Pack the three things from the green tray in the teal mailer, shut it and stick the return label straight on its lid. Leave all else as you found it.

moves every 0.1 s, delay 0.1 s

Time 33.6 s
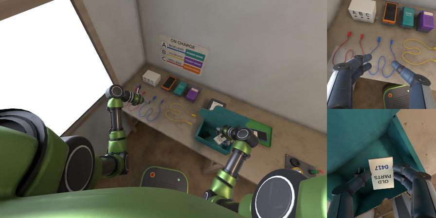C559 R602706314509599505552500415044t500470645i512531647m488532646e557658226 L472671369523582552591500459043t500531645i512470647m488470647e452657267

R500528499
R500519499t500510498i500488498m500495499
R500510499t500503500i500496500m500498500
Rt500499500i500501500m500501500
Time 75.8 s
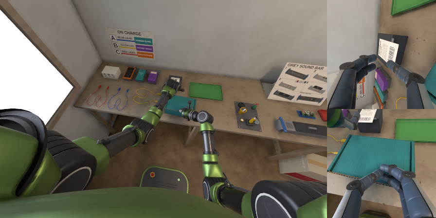C559 R545697366497570571600500505000t500496644i512505646m488503646e563658241 L526688418514546587493589454022t500520645i512481647m488481647e479640301

R499503488
R499503484
R498503482
R498503483
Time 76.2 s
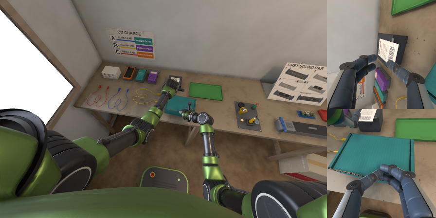C559 R545697363497570571600500505000t500496644i512505646m488503646e563658238 L526688418514546587493589454022t500520645i512481647m488481647e479641301

R499503487m500501500
hold
hold
hold
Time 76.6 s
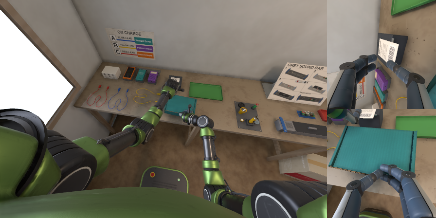C559 R545698359497570571600500505000t500495644i512505646m488502645e563658234 L526688418514546587493589454022t500520645i512481647m488481647e479640301

R499491500499500500500 L488499502
R499482506497500500500 L476499505
R497481524493500501500 L468499507
R495487543489500502500 L466499508
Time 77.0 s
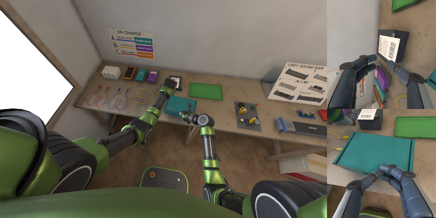C559 R544694360496572569600501505000t500496644i512505646m488504646e563658235 L521688419514546587493589454022t500520645i512481647m488481647e477641301

R494494556486500503500 L465500508
R494496561484500503500 L467500508
R494496562484501503500 L476499505
R494496561484501503500 L486499502
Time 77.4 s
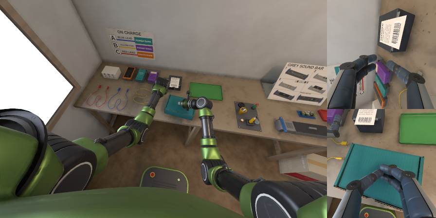C560 R542693382494584554600505504000t500496644i512505646m488504646e563653266 L509688422515547587493589454022t500520645i512481647m488481647e472643300

R495499557486501502500
R498503552488500502500m500499500
R501510540492500501500
R503516528
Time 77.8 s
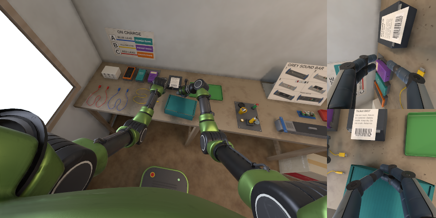C560 R541694399492591541600508502000t500496644i512505646m488504646e563642287 L507688422514546587493589454022t500520645i512481647m488481647e471643300

R503521513t500501500
R502522503
R500517495
R498509490
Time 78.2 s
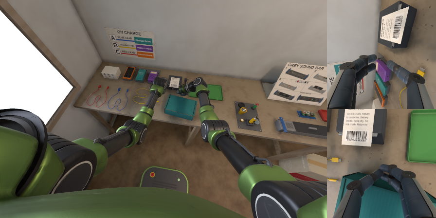C560 R542702404492592539600508502000t500496644i512505646m488504646e563633298 L507688422514546587493589454022t500520645i512481647m488481647e471643300

R497504486
R497501484
R497500483
R498499484
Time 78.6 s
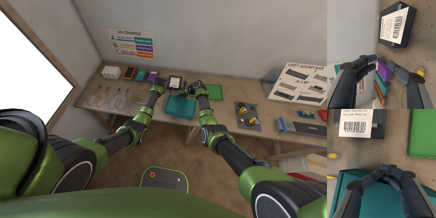C560 R541703400492592539600508502000t500496644i512505646m488504646e563638292 L507688422514546587493589454022t500520645i512481647m488481647e471643300

R499495489t500508496i500495497m500493497
R500489496t500510495i500493497m500491496
R500478500
R502469499t500511495i500492497m500490496 L500499499
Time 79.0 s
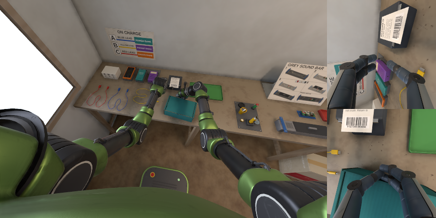C560 R541701397492592539600508502000t500498643i512504645m488503646e563640290 L507688422514546587493589454022t500520645i512481647m488481647e471643300

R509468490502498500500t500513493i500491495m500488494 L504500498
R519473481503497499500t500515492i500489494m500486493 L509500496
R530480470505495498500t500517490i500487493m500484492 L519502494
R537485464506494497500t500519489i500486493m500483491 L526503492
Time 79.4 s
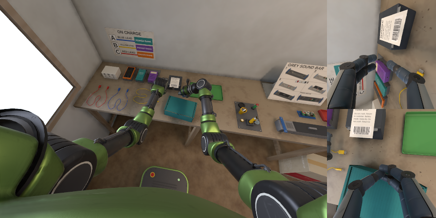C560 R547690392492590542600507505000t500500642i512504645m488502645e565644283 L510688422514546587493589454022t500520645i512481647m488481647e473643300

R541488460507493497500t500517489i500487493m500484491 L531504491
R542489459507492497500t500510494i500492496m500490495 L532504491500501500500
R542490459507492497500t500504498i500497499m500495498 L532505491
R540490461506493497500t500498501i500502501m500499500 L530505491
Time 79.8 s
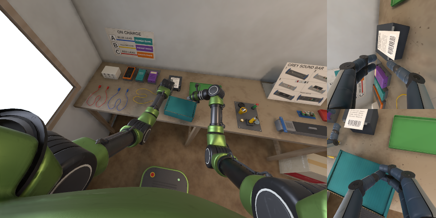C559 R559686380491587549599503514000t500500642i512504645m488502646e568650273 L520690420515546587492589454022t500520645i512481647m488481647e476642300

R527493473504495498500t500497501i500503501m500501500 L521503493
hold
R503499496t500498500
hold
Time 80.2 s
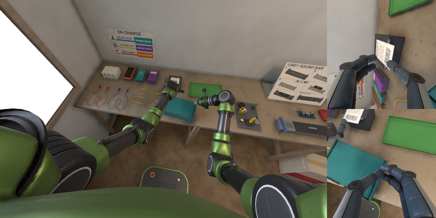C559 R568684372489585552598500519000t500497643i512507646m488504646e570653264 L526691418515546587492589454022t500520645i512481647m488481647e479640301

hold
L499499499
hold
Ri500499500 L493501501
L481504505
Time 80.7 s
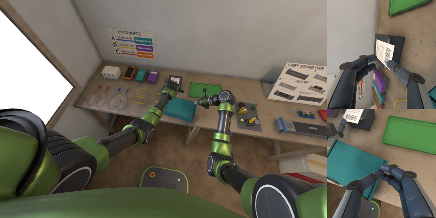C559 R568684372490585552598500519000t500496643i512507646m488504646e570653264 L527691418515546587492589454022t500520645i512481647m488481647e479640301

Rm500501500 L472508508
L471512509
L477515507
Ri500499500 L487519505
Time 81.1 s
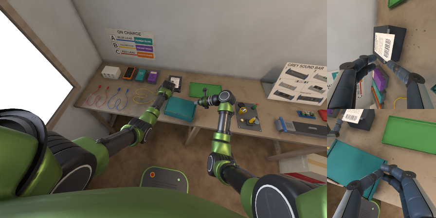C559 R568684372490585552598500519000t500496643i512506646m488504646e570653264 L519694420515546587492589454022t500520645i512481647m488481647e476641301

L498517505t500498499i500502499m500502499
L510511505t500495499i500505499m500505499
L517504503t500496500i500504500m500505500
L520500501t500497501
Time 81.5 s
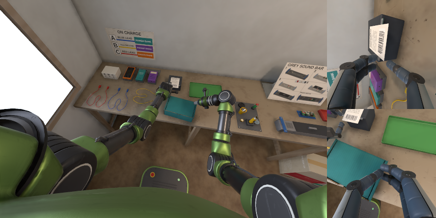C559 R568684372490585552598500519000t500496643i512506646m488504646e570653264 L517700423515546587492589454019t500519645i512483646m488482646e477639304

L520499498t500499500i500501500m500501500
L520499496t500495499i500504499m500504499
L517499496t500493497i500506498m500506498
L510499497t500498500i500502500m500502500
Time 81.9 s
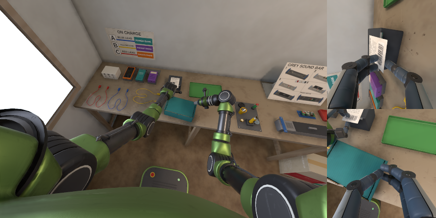C560 R568684372490585552598500519000t500496643i512506646m488504646e570653264 L524700423515546587492589454012t500515645i512486646m488486646e481635307

Lt500498501i500503501m500503501
hold
Lt500497501i500504501m500504501
Lt500496500i500505500m500505500
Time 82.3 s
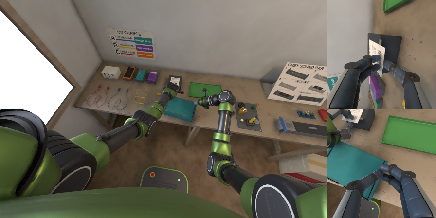C559 R568684372490585552598500519000t500496643i512506646m488504646e570653264 L527700422515546587492589454004t500511645i512490646m488490647e482634308

Lt500496500i500505500m500505500
Lt500499499i500502499m500502499
Lt500495498i500504498m500504498
Lt500492495i500506496m500506496
Lt500491496i500507497m500507497
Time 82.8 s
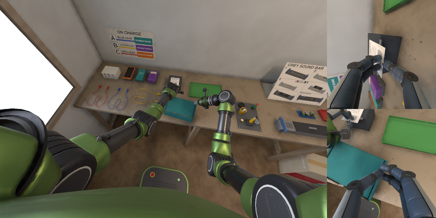C559 R568684372490585552598500519000t500496643i512506646m488504646e570653264 L527700423515546587492589454000t500509645i512493647m488492647e482634308

Lt500491496i500508497m500508497
L499495498
L499487498t500492497
L499479497
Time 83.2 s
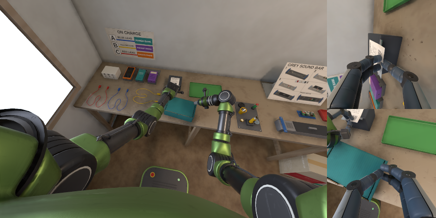C559 R568684372490585552598500519000t500496643i512506646m488504646e570653264 L527700423515546587492589455000t500508645i512493647m488493647e482634307

L499474496
L499471494
L498470493
L498469491
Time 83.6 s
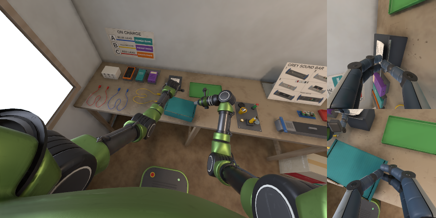C559 R568684372490585552598500519000t500496643i512506646m488504646e570653264 L527692422515546587492589454000t500507644i512494646m488494647e481637305

L498467490
L498468482501500500500
L499471471502502500500
L500477457503504500500
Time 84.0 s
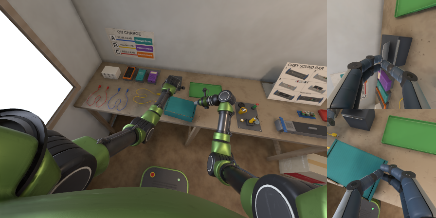C560 R568684372490585552598500519000t500496643i512506646m488504646e570653264 L527680417515546587492589454000t500507644i512494646m488494647e478642298

L503482446504505500500
L506485439504505499500
L509488436504504499500
L511490436504504499500
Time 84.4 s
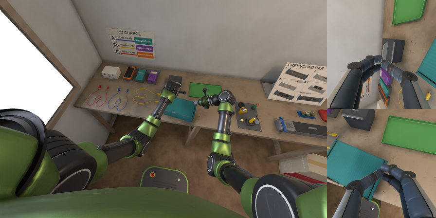C559 R568684372490585552598500519000t500496643i512506646m488504646e570653264 L528673398521543588490590459000t500507644i512494646m488494647e473651282

L513494435504504499500
L513500435503504499500
L513506436503504499500
L510507448503503499500
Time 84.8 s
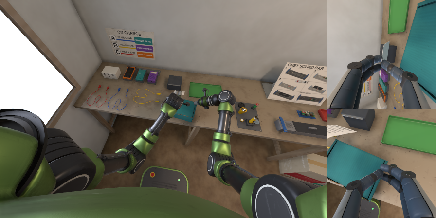C559 R568684372490585552598500519000t500496643i512506646m488504646e570653264 L533672378525539589489592462000t500507644i512494646m488494647e468655270

L506505469502502499500
hold
hold
hold
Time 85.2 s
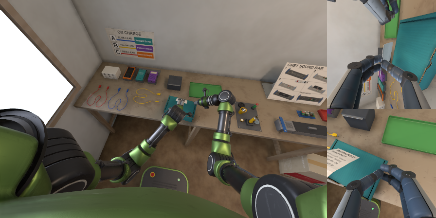C559 R568684373490585552598500519000t500496643i512506646m488504646e570653265 L536674365528537589489593465000t500507644i512494646m488494647e464657262

hold
L500509498
R498499499 L500519498
R494501502 L500527498
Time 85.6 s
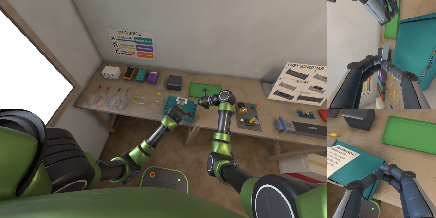C559 R568684372490585552598500519000t500496643i512506646m488504646e570653265 L536675365528537589489593465000t500507644i512494646m488494647e463657261

R488503506500501500500 L499527499
R479505511500502500500 L499526498
R471507514500502500500 L499525498
R465508517501502500500 L499524498
